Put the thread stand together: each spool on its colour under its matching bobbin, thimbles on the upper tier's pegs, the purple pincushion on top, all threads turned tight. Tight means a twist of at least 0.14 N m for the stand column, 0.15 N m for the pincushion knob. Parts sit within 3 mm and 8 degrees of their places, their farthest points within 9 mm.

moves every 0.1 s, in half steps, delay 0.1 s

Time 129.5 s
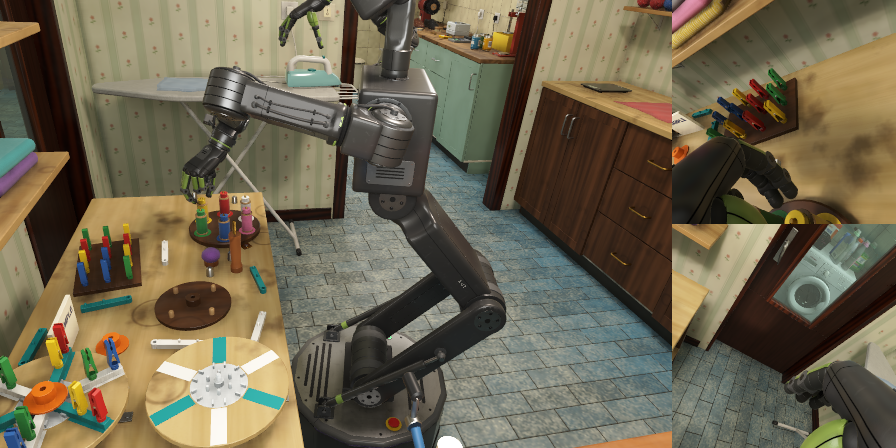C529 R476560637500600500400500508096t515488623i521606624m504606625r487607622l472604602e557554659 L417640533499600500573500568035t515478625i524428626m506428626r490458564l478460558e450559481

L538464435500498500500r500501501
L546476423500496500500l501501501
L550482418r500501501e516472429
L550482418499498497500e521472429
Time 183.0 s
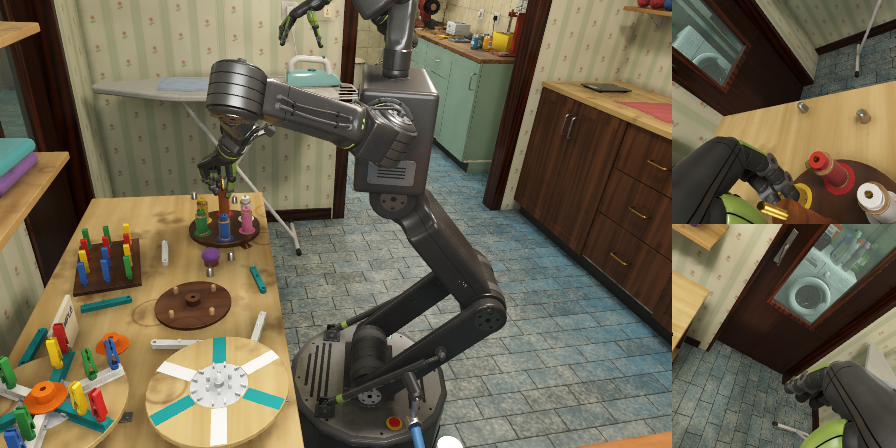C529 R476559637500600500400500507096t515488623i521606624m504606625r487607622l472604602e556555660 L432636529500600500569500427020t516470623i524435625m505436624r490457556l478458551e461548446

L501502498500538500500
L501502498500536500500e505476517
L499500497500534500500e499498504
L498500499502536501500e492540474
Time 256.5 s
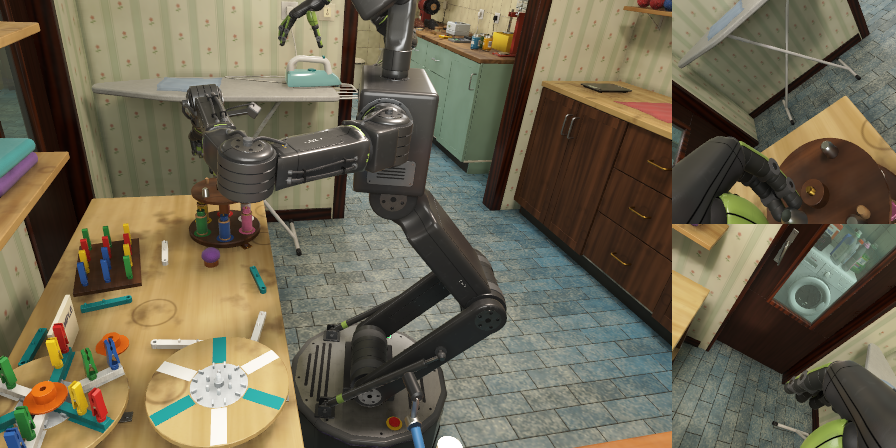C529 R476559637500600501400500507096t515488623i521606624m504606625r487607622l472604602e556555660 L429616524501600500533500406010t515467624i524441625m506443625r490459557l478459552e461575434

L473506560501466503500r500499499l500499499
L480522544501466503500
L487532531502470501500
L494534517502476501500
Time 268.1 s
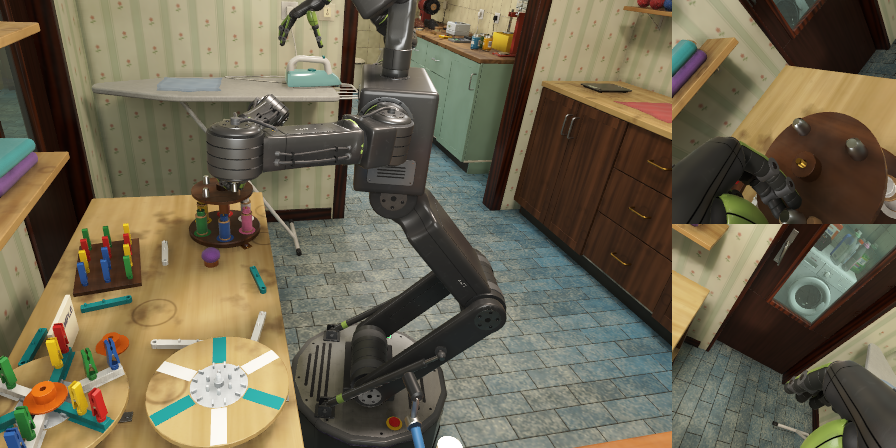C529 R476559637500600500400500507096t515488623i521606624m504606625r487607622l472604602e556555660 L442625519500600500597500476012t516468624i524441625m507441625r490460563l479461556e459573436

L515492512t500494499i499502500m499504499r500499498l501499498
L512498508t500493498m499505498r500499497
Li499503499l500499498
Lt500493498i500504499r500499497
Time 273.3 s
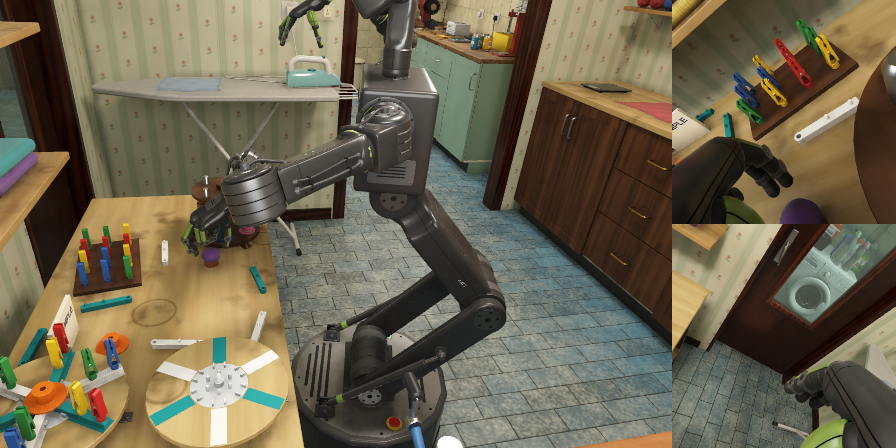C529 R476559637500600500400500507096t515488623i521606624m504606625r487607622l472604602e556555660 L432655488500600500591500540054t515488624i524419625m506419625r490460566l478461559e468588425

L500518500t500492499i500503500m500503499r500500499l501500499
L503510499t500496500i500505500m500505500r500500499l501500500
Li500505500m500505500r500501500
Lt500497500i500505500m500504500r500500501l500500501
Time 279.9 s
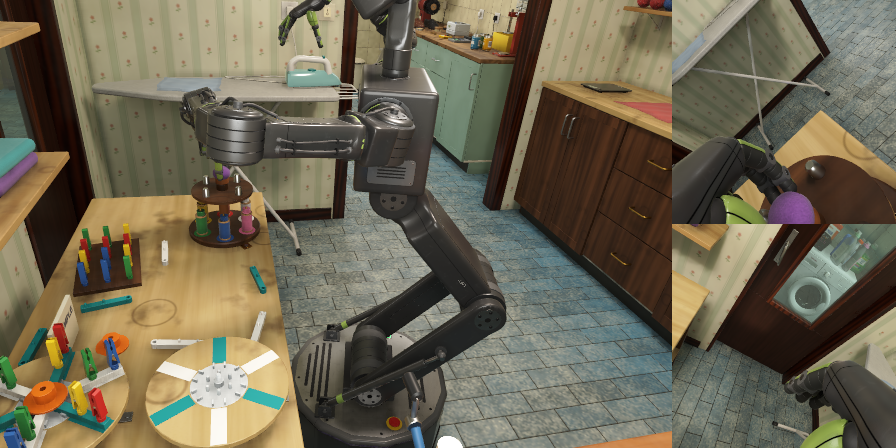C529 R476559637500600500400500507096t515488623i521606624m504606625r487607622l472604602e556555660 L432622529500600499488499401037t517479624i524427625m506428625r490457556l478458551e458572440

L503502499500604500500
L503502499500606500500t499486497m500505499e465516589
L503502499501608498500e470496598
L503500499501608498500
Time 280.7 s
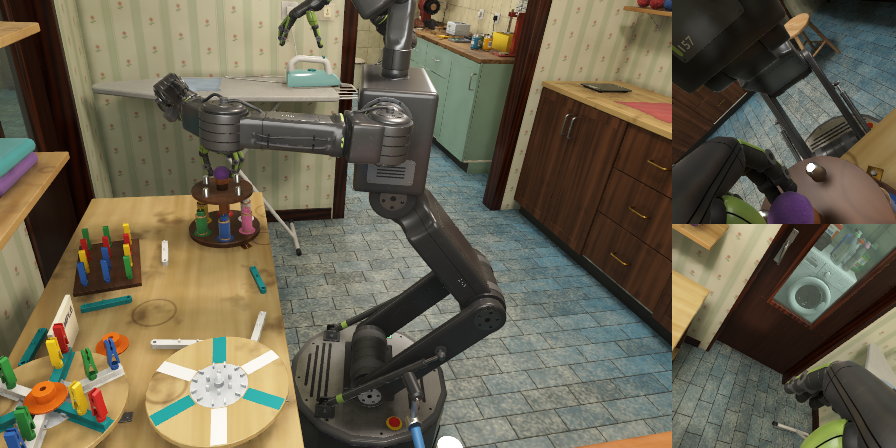C529 R476559637500600501400500507096t515488623i521606624m504606625r487607622l472604602e556555660 L432622529500600501401500514037t516479624i524427625m506427625r490457556l478458551e448570477

L501500496497606501500e509454558
L501500496498594499500t499493499i499504499m500503499e509466541
L501500498498572499500t501500500i500501500m500501500
L501500496500544500500t501502500i500498500m500498500
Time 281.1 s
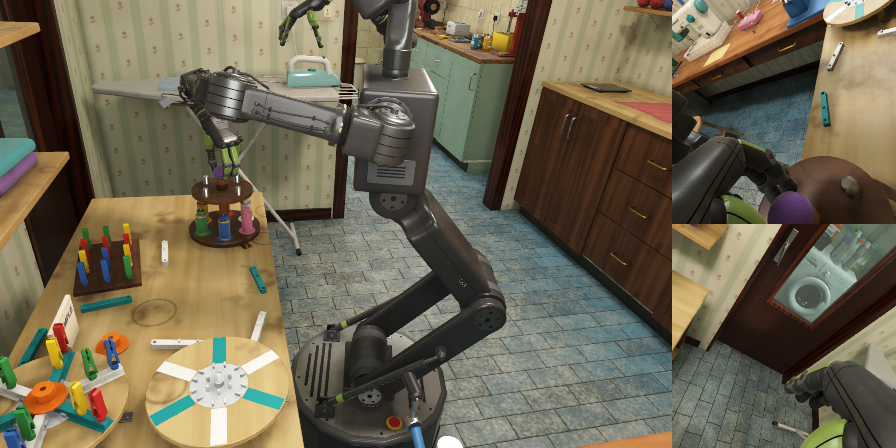C529 R476559637500600500400500507096t515488623i521606624m504606625r487607622l472604602e556555660 L432622529500600500431500572037t516479624i524427625m506427625r490457556l478458551e450563485

L501500496500520500500t501504500i500496500m500496500
Lt499508500i500491500m500492500r500501502l500501501
Lt499508500i500493500r500500504l501503503
Lt499505500r500501504l500501504
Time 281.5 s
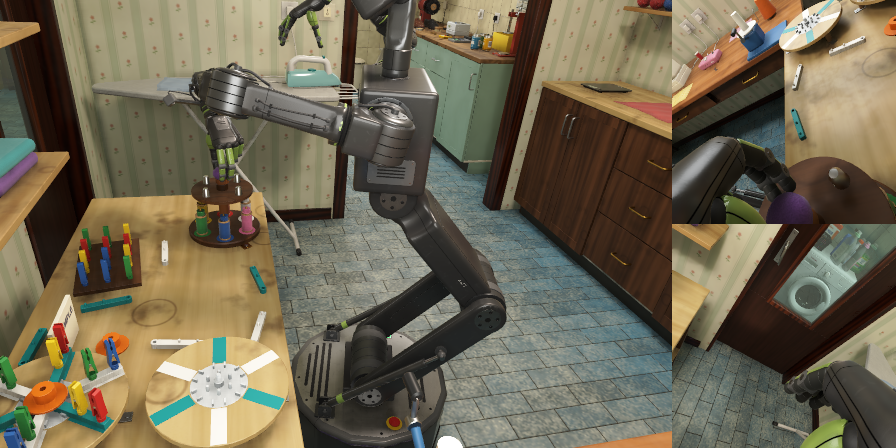C529 R476559637500600501400500507096t515488623i521606624m504606625r487607622l472604602e556555660 L432622529500600500447500585049t516485624i524421626m506421625r490458557l478459551e450562486

Lt499501500r500502506l500501503
L503498499500490500500i499500500r500502505l500501506e501498504
L503500497500474500500r500501504e500500500
L503500497502450501500
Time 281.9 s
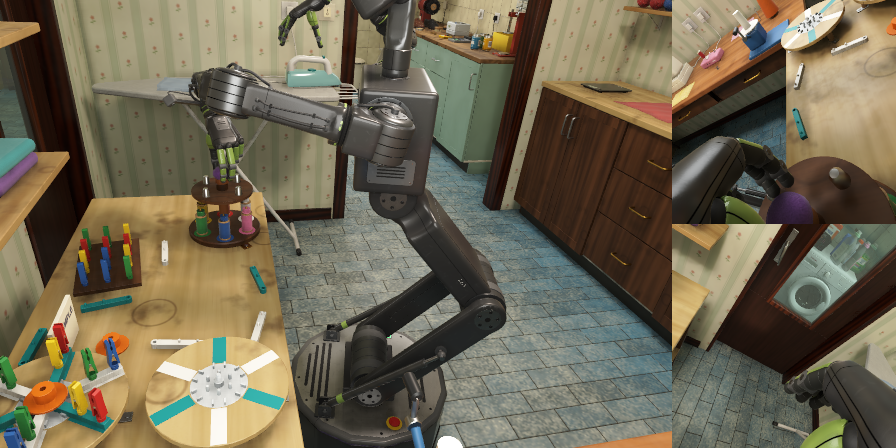C529 R476559637500600500400500507096t515488623i521606624m504606625r487607622l472604602e556555660 L432622529500600500442500582054t515488624i524418626m506419625r490460564l478461557e450562486

L501500496502420501500r500500502e495514479
L501498496500400500500
L501498496500394500500e497508448
L503498499500394500500l501500500
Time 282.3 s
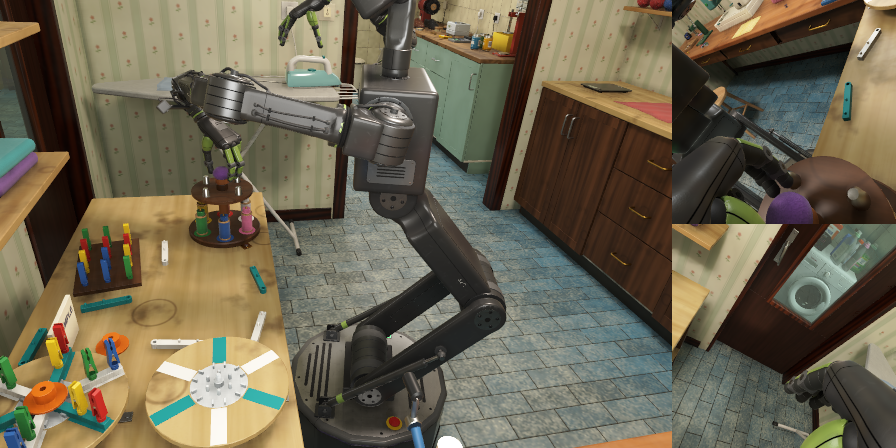C529 R476559637500600500400500507096t515488623i521606624m504606625r487607622l472604602e556555660 L432623529500600500409500541054t515488624i523418625m506419625r490460566l478461559e449564481

L503496499502394501500e505496419
L503498497502394501500
L501498496500394500500e520486407
L503498499500394500500
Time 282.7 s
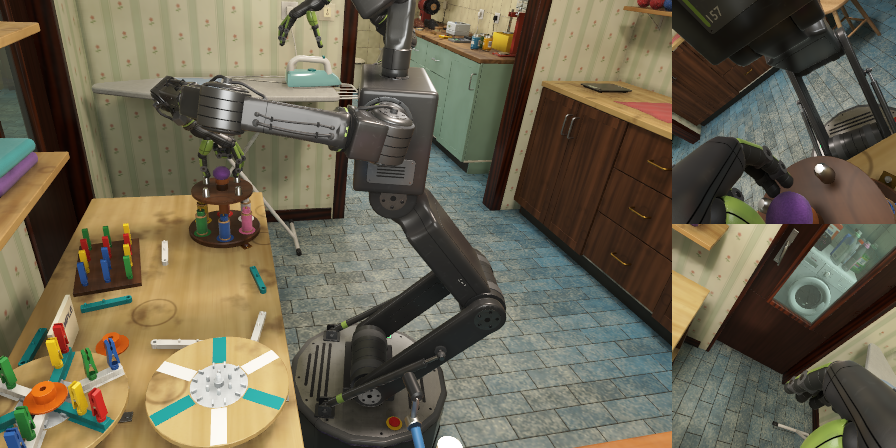C529 R476559637500600500400500507096t515488623i521606624m504606625r487607622l472604602e556555660 L432622529500600500408500462054t515488624i523418625m506419625r490460566l479461559e450564464

L503496499501394503500e537466411
L503498497501394503500
L503498497501394503500e544438446
L503498497501398503500
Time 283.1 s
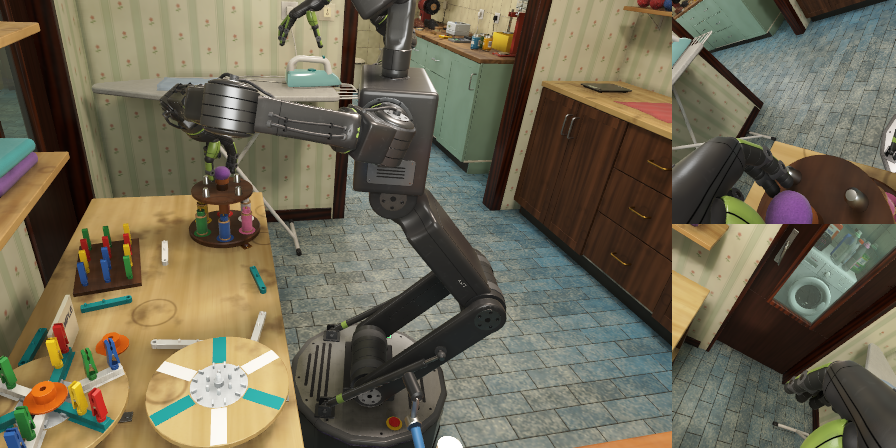C529 R476559637500600500400500507096t515488623i521606624m504606625r487607622l472604602e556555660 L432623529500600499474499403054t515488624i523418625m506418625r490460566l479461559e460553443

L503498499499406502500e546382525
L502498501500418500500
L501496498502442501500
L499496496502464501500e528434559
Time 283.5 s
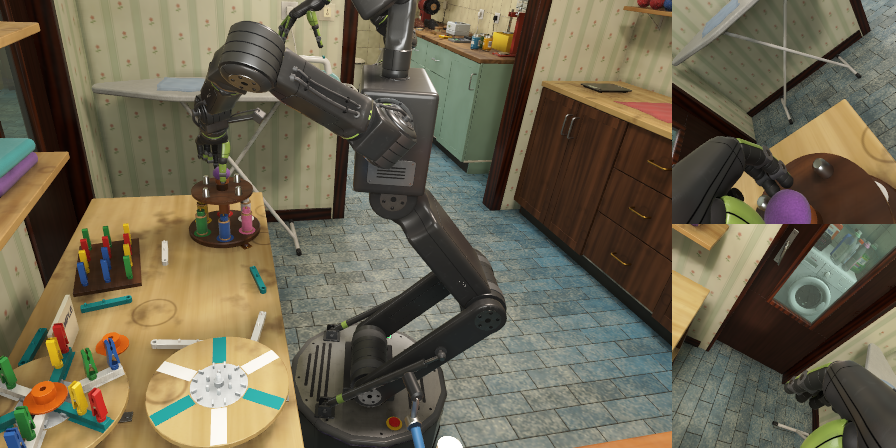C529 R476559637500600501400500507096t515488623i521606624m504606625r487607622l472604602e556555660 L432623529500600499534499406054t515488624i523418625m506418625r490460566l479461559e467534450

L499498496500474500500e515466535
L499500496500476500500e508484520
L501500496500476500500e505490515
L503498499500476500500e503494510
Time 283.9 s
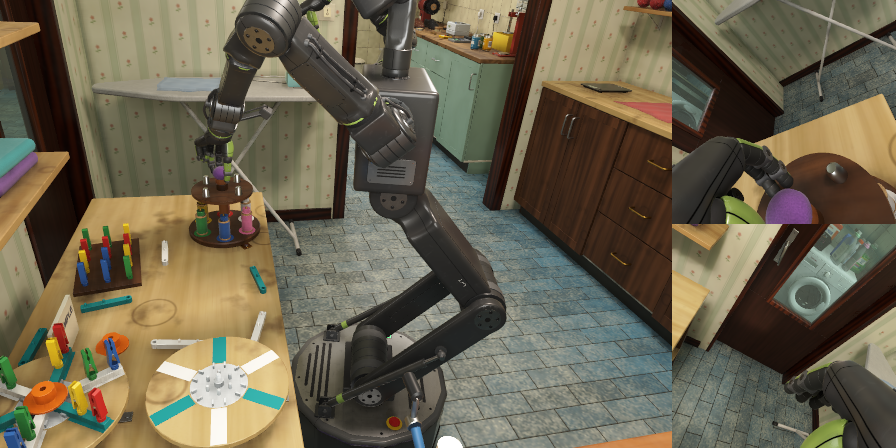C529 R476559637500600501400500507096t515488623i521606624m504606625r487607622l472604602e556555660 L432623528500600500555500417054t515488624i523418625m506418625r490460566l479461559e472524458

L501498503500474500500
L499498502502474501500
L499498497502466501500e483528475
L499498496500440500500
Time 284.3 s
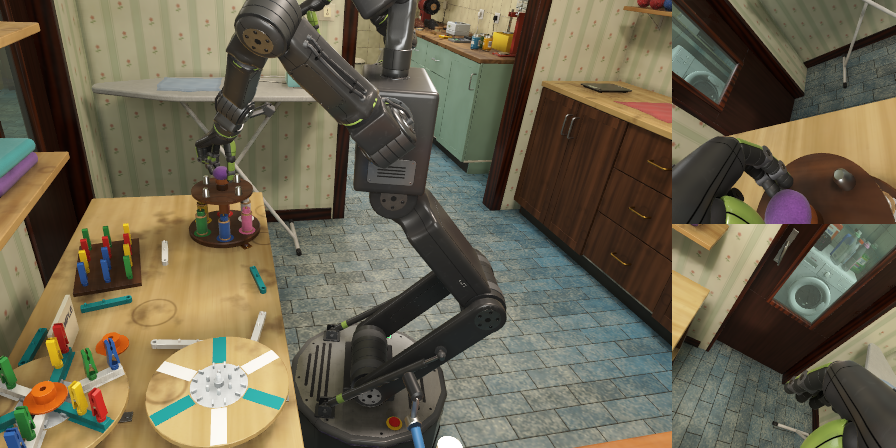C529 R476559637500600500400500507096t515488623i521606624m504606625r487607622l472604602e556555660 L432622529500600500570500428054t515488624i523418625m506418625r490460566l479461559e471525457

L501498498500418500500
L501498503499406502500e475510555
L501498503499398502500e471516570
L500500500500394500500e459542564
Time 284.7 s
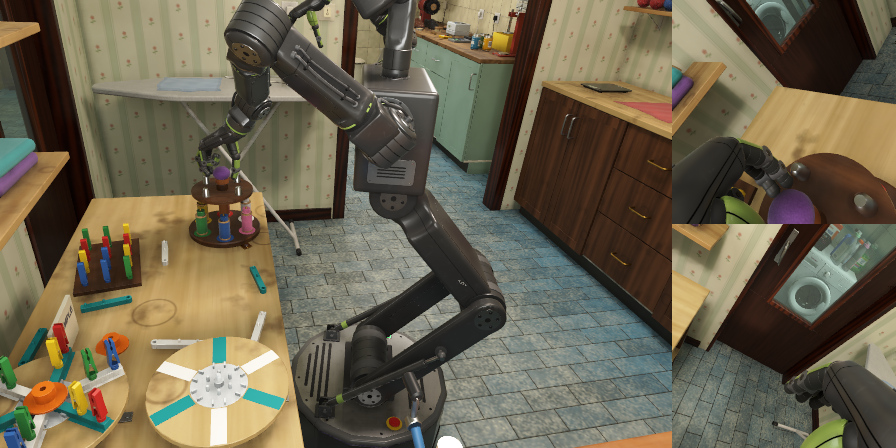C529 R476559637500600501400500507096t515488623i521606624m504606625r487607622l472604602e556555660 L432622529500600500597500477054t515488624i523418625m506418625r490460566l479461559e466529461

L501500498500392500500e445574553
L502500494500392500500e453572556
L502502494500394500500
L503500499500394500500e489522573
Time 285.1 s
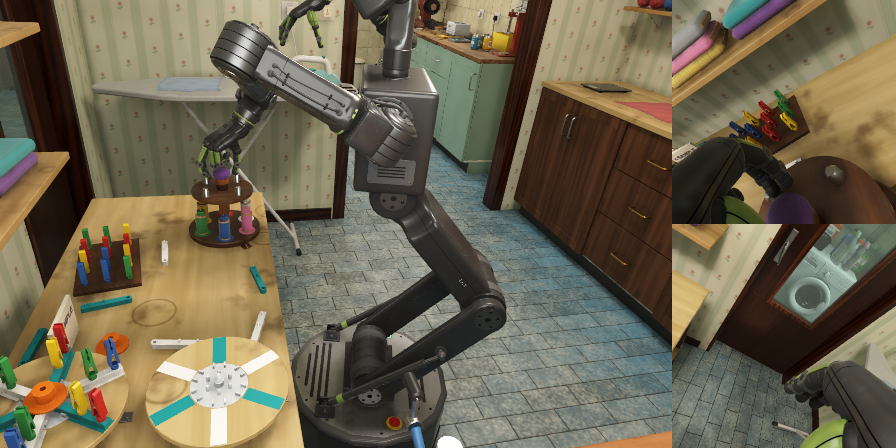C529 R476559637500600501400500507096t515488623i521606624m504606625r487607622l472604602e556555660 L432622529499600500583500555054t515488624i523418625m506418625r490460566l479461559e457541474

L504500501501394498500t500495500i500505500m500505500e498514567
L503498499500394500500t500498500i500501500m500502500
L501498496500398500500t500494500i500503500m500503500r500500499l500500499e497518544
L501500496500416500500i500505500m500505500r500500501l500499500e519478555
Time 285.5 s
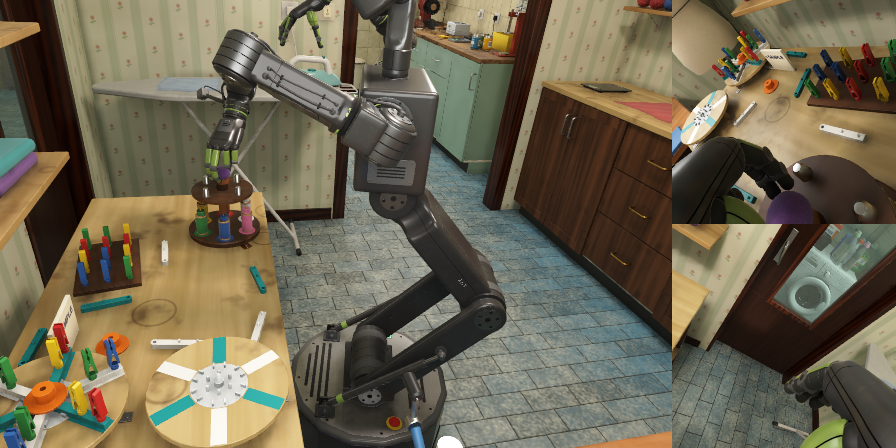C529 R476559637500600500400500507096t515488623i521606624m504606625r487607622l472604602e556555660 L432622529500600500507500600049t515485624i523421626m506421625r490460566l479461559e455547489

L501500496500440500500r500500501e537452564
L501496498500468500500t500501500i500505500m500505500r500500501l500500501e529466544
Lt500501500m500502500
Lt500494499i500503499m500502499r500500499l500500499
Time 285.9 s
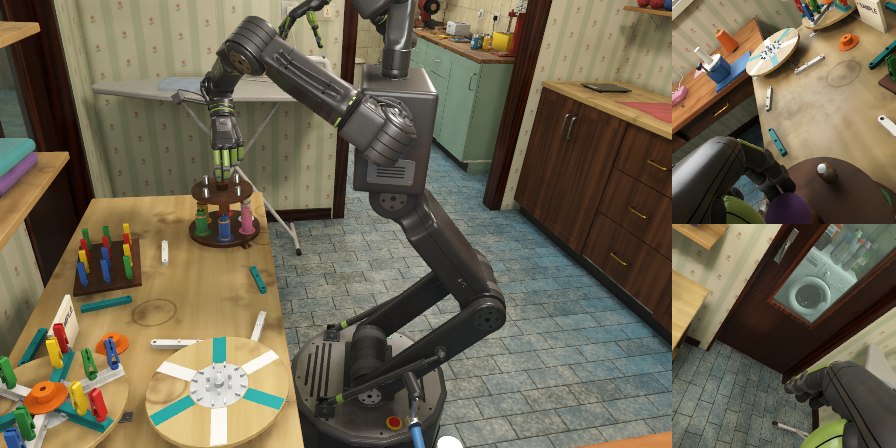C529 R476559637500600500400500507096t515488623i521606624m504606625r487607622l472604602e556555660 L432622529500600500469500595042t515483624i523426626m506426625r490460567l479461559e460540498

Lt501488499i500505499m500504499r500500497l501500497
Lt501485498i500506499m500506499
L501498498500500500500m500506499r500500497l501499497
L503498499500506500500t501485497i499507499m500507498r500500497
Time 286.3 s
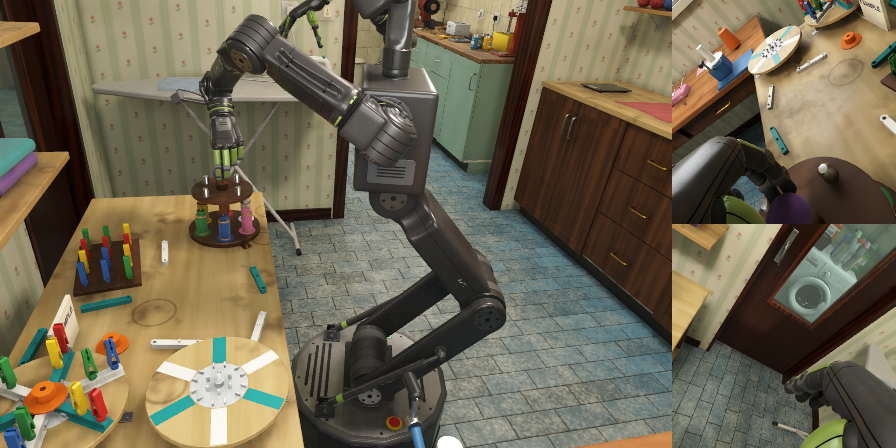C529 R476559637500600501400500507096t515488623i521606624m504606625r487607622l472604602e556555660 L432622529500600500469500595038t515481624i524428625m506428625r490460564l479461557e460540498

L503500497500522500500i499508499r500500497l500500498e494506487
L501500496500548500500r500500497l500500498e484516467
L501500496500576500500r500500497l500500498e475526449
L501498498500594500500e483512445
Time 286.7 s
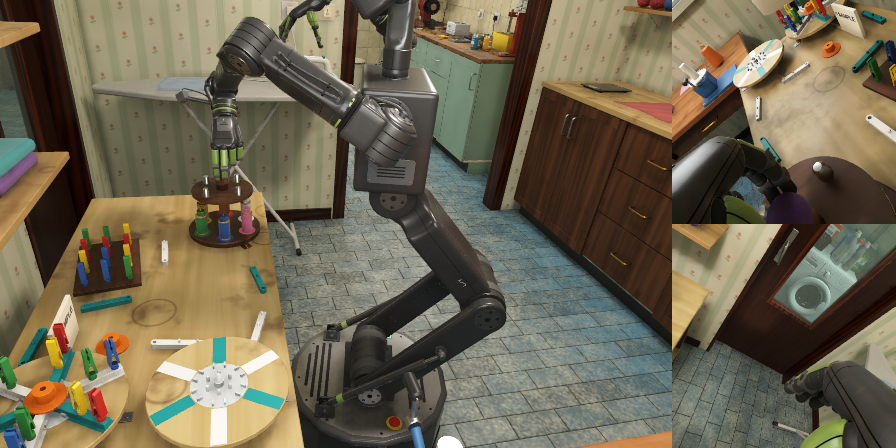C529 R476559637500600500400500507096t515488623i521606624m504606625r487607622l472604602e556555660 L432622529500600500488500599037t516480624i524428625m506428625r490460561l479460555e459542494

L501498498500602500500r500499497l500499498
L501498498500602500500
L503498499500602500500
L503500499501602498500r500499499l500499498e500502422
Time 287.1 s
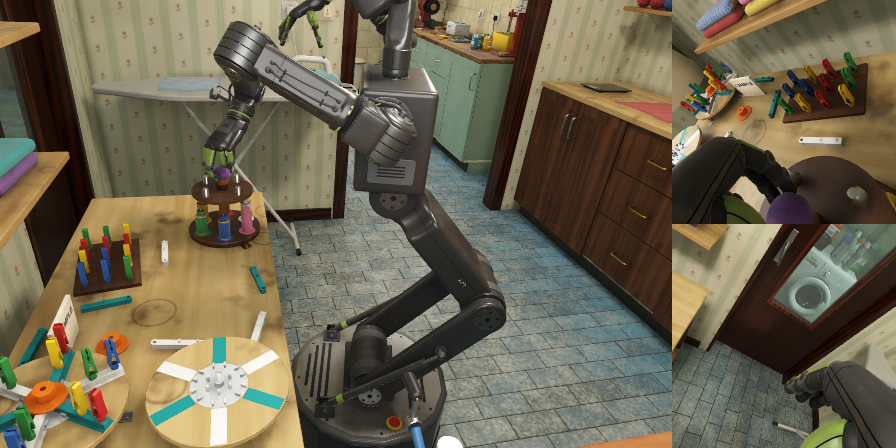C529 R476559637500600500400500507096t515488623i521606624m504606625r487607622l472604602e556555660 L432622529500600500566500575037t516480624i524428626m506428625r490459558l478459552e457540479

L501498498501602498500
L501498498500600500500
L503498499502600501500r499499499
L503498497503602499500e522516402
